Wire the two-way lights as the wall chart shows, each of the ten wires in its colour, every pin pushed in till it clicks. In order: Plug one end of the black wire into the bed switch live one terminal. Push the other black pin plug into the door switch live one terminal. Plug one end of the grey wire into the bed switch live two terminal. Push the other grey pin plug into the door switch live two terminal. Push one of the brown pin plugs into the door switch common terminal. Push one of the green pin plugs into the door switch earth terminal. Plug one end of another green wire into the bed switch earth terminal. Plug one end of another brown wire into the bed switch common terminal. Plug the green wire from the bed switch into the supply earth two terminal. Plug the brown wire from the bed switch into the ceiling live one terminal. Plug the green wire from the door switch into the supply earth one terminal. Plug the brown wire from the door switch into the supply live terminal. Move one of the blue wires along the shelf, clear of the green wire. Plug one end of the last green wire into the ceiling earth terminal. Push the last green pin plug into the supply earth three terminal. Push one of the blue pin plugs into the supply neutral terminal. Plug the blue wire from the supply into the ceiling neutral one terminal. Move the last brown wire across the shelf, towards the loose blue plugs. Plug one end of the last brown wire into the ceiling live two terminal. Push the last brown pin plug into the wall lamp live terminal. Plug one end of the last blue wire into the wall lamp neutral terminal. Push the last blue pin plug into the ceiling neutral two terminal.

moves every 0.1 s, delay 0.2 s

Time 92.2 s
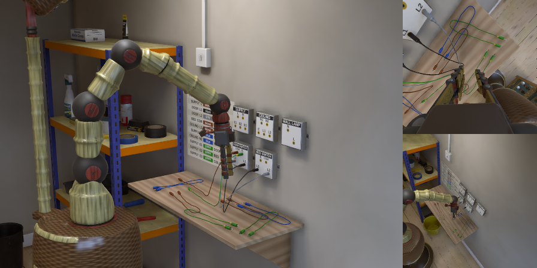C514 R525665763509600499476501403030e434543731

R496530458501525503500
R498541473501525502500
R502546490501522502500
R510543505500516501500
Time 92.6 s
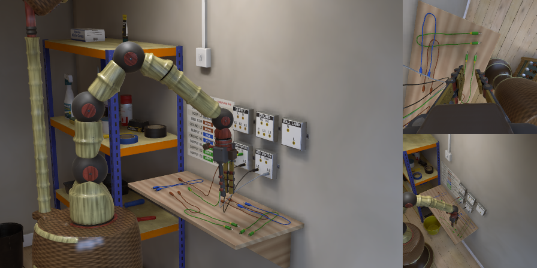C514 R524677743504600498442501418030e437545726

R514532511500510500500
R512519510
R507507506
R502501502
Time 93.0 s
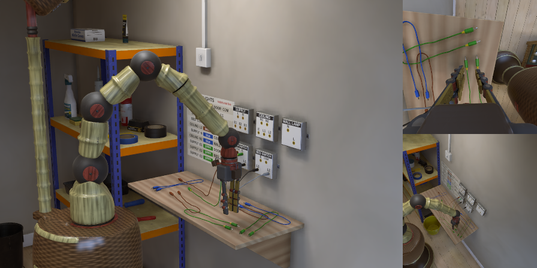C514 R528694745501600498426499433030e451553728

hold
hold
R499505501500499500488
R499514501500497500500
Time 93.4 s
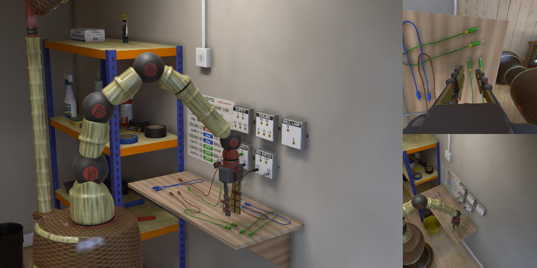C514 R529696746501600498426500432030e453554729

R498522501500496500500
R498524500500496499500
R498520500
R498512500
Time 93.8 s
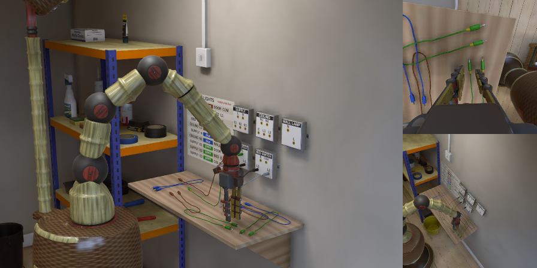C514 R530703746501600498429499429028e457557730

R498504500
hold
R498502499500500500491
R498502499500500501491
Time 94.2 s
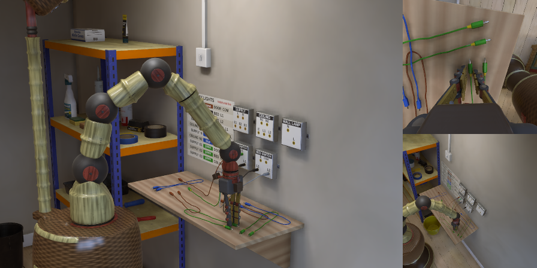C514 R530707746502600498430501429017e459559731

R498502499500500500491
hold
R497502499499500500493
R497501499499500501494
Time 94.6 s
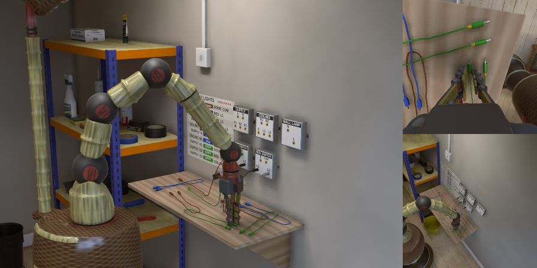C514 R530707746502600499430501428012e460560731

R497501499499500500494
R497501499499500500495
hold
hold
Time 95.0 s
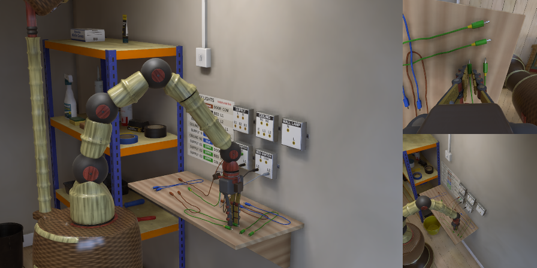C514 R530707746502600498430501429011e460560731

hold
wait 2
R496494499
R493485499
R487474495500499500500
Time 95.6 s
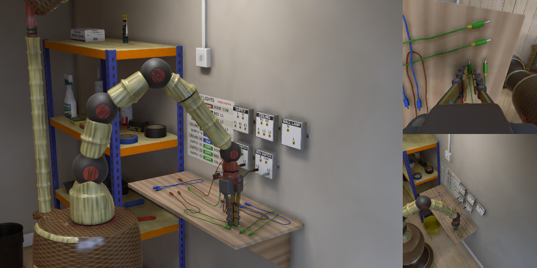C514 R530707746502600498430500429011e460560731

R480467489500498500500
R482462489500492499500
R489458494499484499500
R498453501497476499500
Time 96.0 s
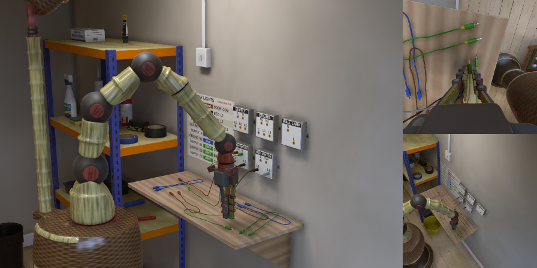C514 R524697743503600498432501427011e451554728

R504449508497470498500
R511450519498468497500
R516456529499467496500
R520464538499468496500
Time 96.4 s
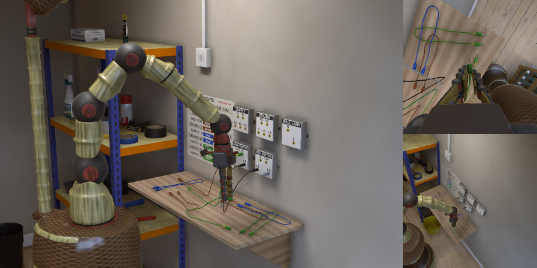C514 R524677745507600497464500407011e438546726

R524469542500469496500
R524471544500469497500
R524470544501469496500
R523471543502469496500
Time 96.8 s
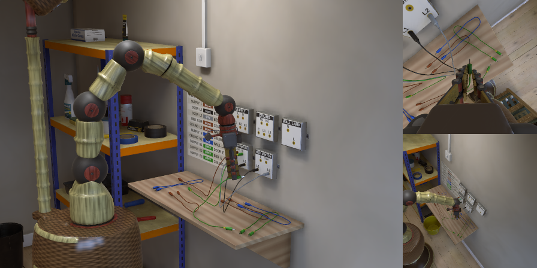C514 R533663761513599501510500400011e437544729

R523475541502471497500
R525491536502478497500
R525508530502486498500
R519516520501493499500
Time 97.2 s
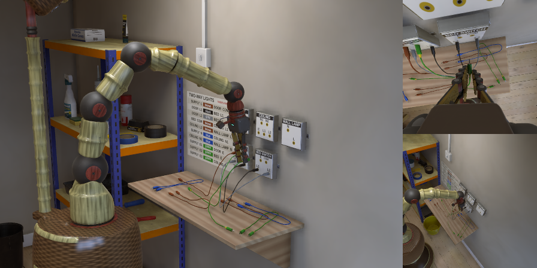C514 R544652780515599509551500414011e442545734

R511514510
R503507503
hold
R498498499500500499500
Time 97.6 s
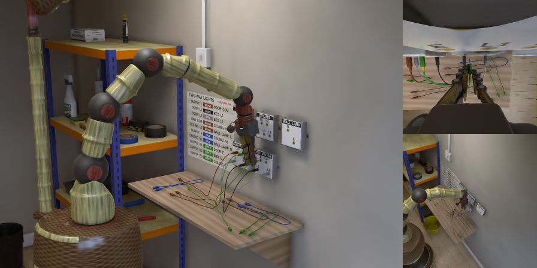C514 R552659787514598511559500419011e451551739

hold
hold
R502499501
R504499502
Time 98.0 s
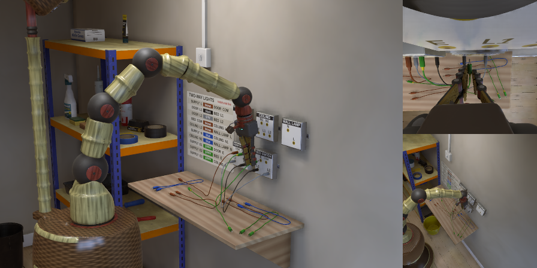C514 R551659787515598511559500419011e451551739

R504499503
R502498502
R501497502
R502497502
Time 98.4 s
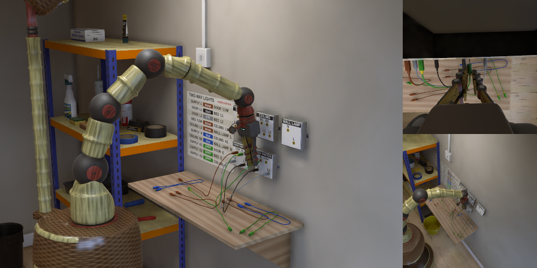C514 R553659788515598511559500419011e453552740

R501497501
R500496500
R500495500
R500494500501500499500
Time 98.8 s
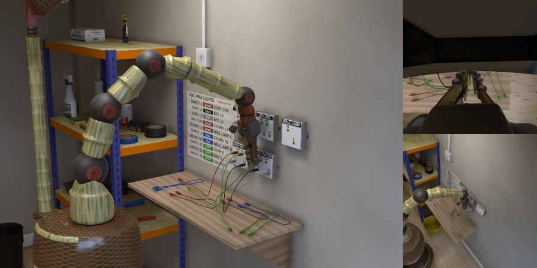C514 R554659789515598511559500419011e454553741

R500493500
R500492500
R500491500
hold
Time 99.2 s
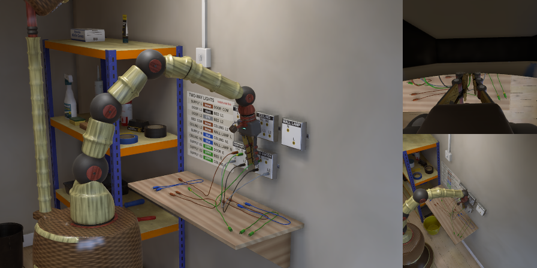C514 R554658789514598511559500419011e454553741

R501495500
R501498500
R502498501
R503498502
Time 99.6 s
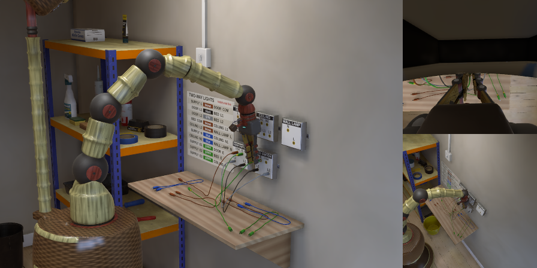C514 R554657789515598511559500419011e454552741

R504498503
R505498503
R506498504
R506499504
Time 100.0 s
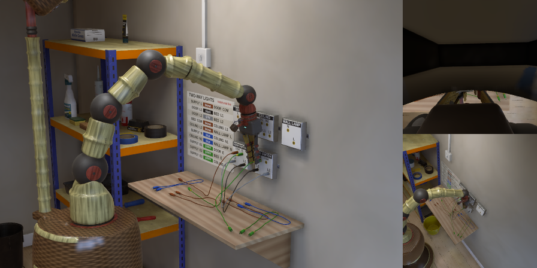C514 R555657790515598511559500419011e455553741

R506499504
R507498504
hold
hold
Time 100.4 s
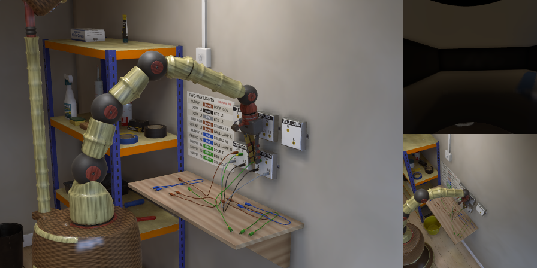C514 R556657790514598511559500419011e456554742

R503499502
R500499499
R499499499
hold
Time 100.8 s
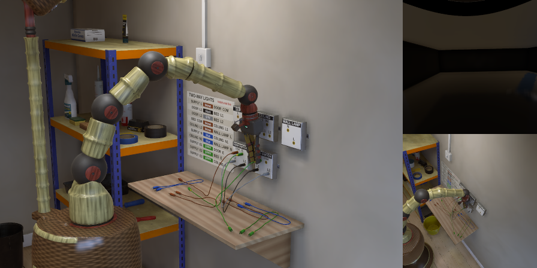C514 R556658791514598511559500419011e457555742

hold
R499499499500500499510
hold
hold
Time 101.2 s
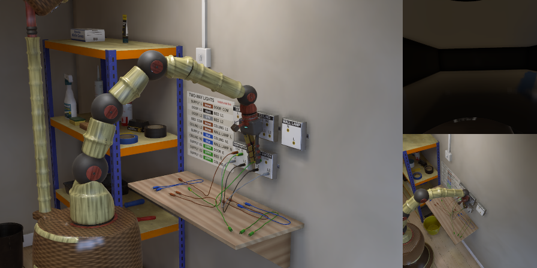C514 R556658791515598511559500419011e456554742

hold
hold
hold
R495494498
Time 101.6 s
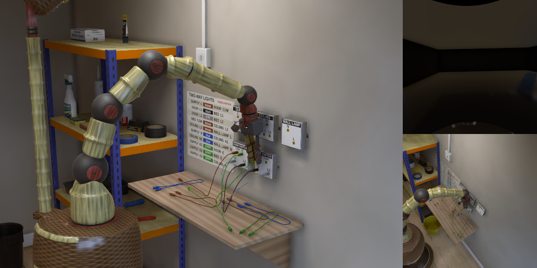C514 R557658790515598511559500419020e455553742

R491490495
R483483489500496500500
R473478483499490501500
R464480487499484502509
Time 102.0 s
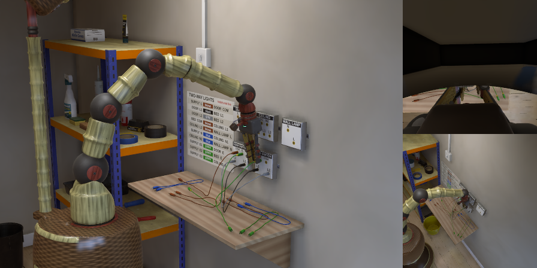C514 R554656789516598511560500420021e453552741

R459491500499480502500
R456504516498478502500
R454513528497476502500
R452517534497476502500
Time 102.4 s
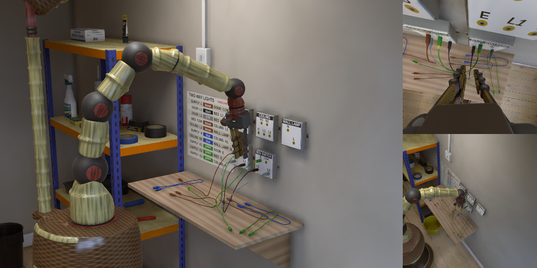C514 R539650786511598514577500437021e443546736

R451519535498476502500
R450517534498475501500
R450517534498475501500
R450518534498475501500
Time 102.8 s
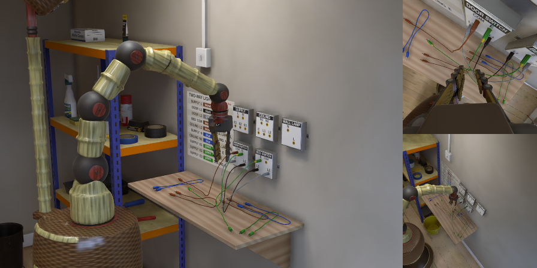C514 R519658800505599512595500467030e436545739

R451518535498475501500
R451519534498476501500
R452518534498476500500
R453517533498476500500
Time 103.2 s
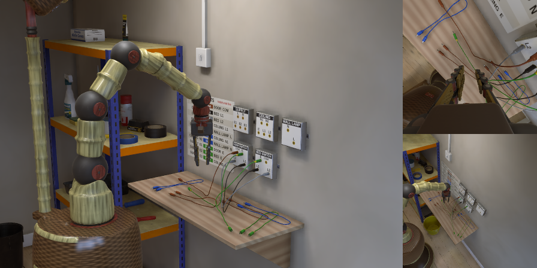C514 R498666815500600509600499504030e432545745

R455516532499477500500
R464520525499479500500
R477526515499481500500
R490534507499483500500
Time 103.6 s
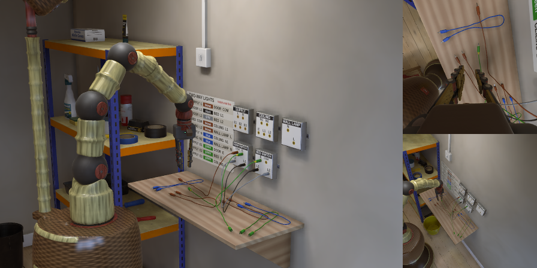C514 R479674829499600505593499538030e428547753

R498539502499483500500
R500537499499485500500
R501525499500489500500
R500512498501494500500
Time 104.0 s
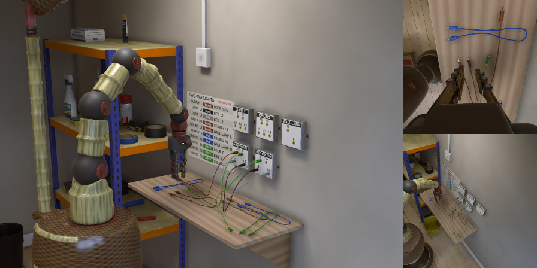C514 R475690832498600502580500560030e430553761

R500503498
R500499498
hold
hold
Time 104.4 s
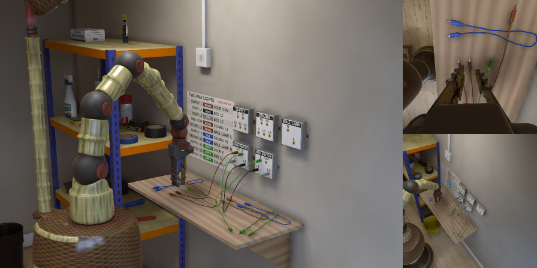C514 R475695832498600502575500566030e432556764

hold
hold
R501498498
hold
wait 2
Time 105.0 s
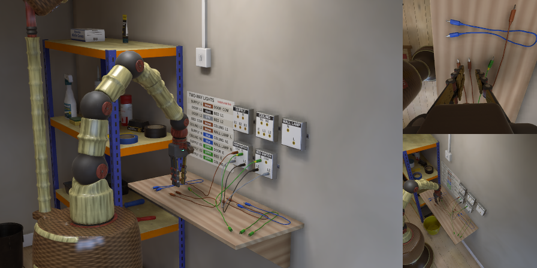C514 R475695832498600502575500566030e432556764

R501506498500500499488
R501514497
R501522497500499500500
R502525498
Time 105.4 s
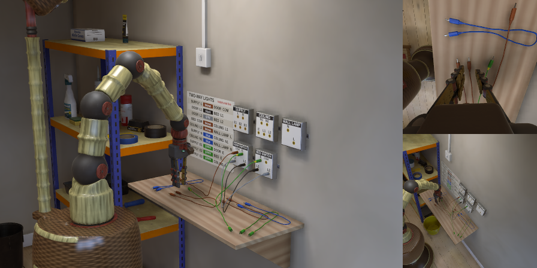C514 R475697831499600502575500566030e432556765

R501521497
R500512498
R500503498
R499502498
